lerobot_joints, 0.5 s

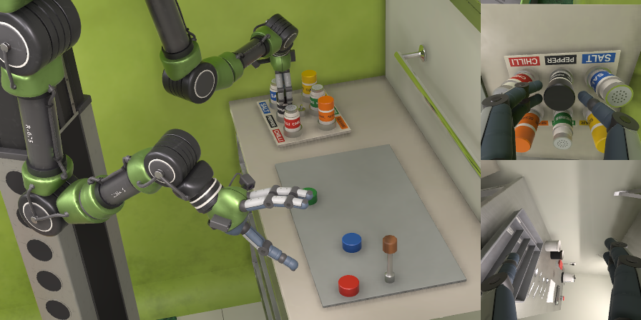R joints 9 -15 142 4 -88 -4, 531 -258 405, 98 -6 -20, 20 -2 98, 126, tips 0 -75 146, 12 74 147, -12 74 147. L joints 67 6 87 -28 -66 -129, 230 679 94, 2 -3 -100, -38 92 -4, 53, tips 0 35 144, 12 -36 146, -12 -35 146. Torso joints 752. Base. Camera 836 -1209 1246, -31 76 -57, 95 31 -10
{"right_j1.pos": 9.2, "right_j2.pos": -15.1, "right_j3.pos": 141.6, "right_j4.pos": 4.1, "right_j5.pos": -87.9, "right_j6.pos": -3.8, "right_grip.pos": 100, "right_thumb_x.pos": 0.0, "right_thumb_y.pos": -74.9, "right_thumb_z.pos": 145.6, "right_index_x.pos": 11.5, "right_index_y.pos": 73.7, "right_index_z.pos": 146.7, "right_middle_x.pos": -11.5, "right_middle_y.pos": 73.7, "right_middle_z.pos": 146.7, "left_j1.pos": 67.4, "left_j2.pos": 6.0, "left_j3.pos": 86.7, "left_j4.pos": -28.0, "left_j5.pos": -65.8, "left_j6.pos": -129.2, "left_grip.pos": 42, "left_thumb_x.pos": 0.0, "left_thumb_y.pos": 35.0, "left_thumb_z.pos": 144.4, "left_index_x.pos": 11.5, "left_index_y.pos": -35.8, "left_index_z.pos": 145.8, "left_middle_x.pos": -11.5, "left_middle_y.pos": -35.3, "left_middle_z.pos": 146.1, "t1.pos": 752.4, "forward.pos": 0.0, "left.pos": 0.0, "turn_left.pos": 0.0}

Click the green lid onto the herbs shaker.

{"right_j1.pos": 9.2, "right_j2.pos": -15.2, "right_j3.pos": 141.6, "right_j4.pos": 4.1, "right_j5.pos": -87.7, "right_j6.pos": -3.8, "right_grip.pos": 100, "right_thumb_x.pos": 0.0, "right_thumb_y.pos": -74.8, "right_thumb_z.pos": 145.6, "right_index_x.pos": 11.5, "right_index_y.pos": 73.6, "right_index_z.pos": 146.8, "right_middle_x.pos": -11.5, "right_middle_y.pos": 73.6, "right_middle_z.pos": 146.8, "left_j1.pos": 64.7, "left_j2.pos": 2.8, "left_j3.pos": 96.0, "left_j4.pos": -29.5, "left_j5.pos": -70.5, "left_j6.pos": -130.0, "left_grip.pos": 44, "left_thumb_x.pos": 0.0, "left_thumb_y.pos": 36.6, "left_thumb_z.pos": 145.6, "left_index_x.pos": 11.5, "left_index_y.pos": -36.3, "left_index_z.pos": 146.9, "left_middle_x.pos": -11.5, "left_middle_y.pos": -36.1, "left_middle_z.pos": 146.1, "t1.pos": 752.6, "forward.pos": 0.0, "left.pos": 0.2, "turn_left.pos": 0.0}
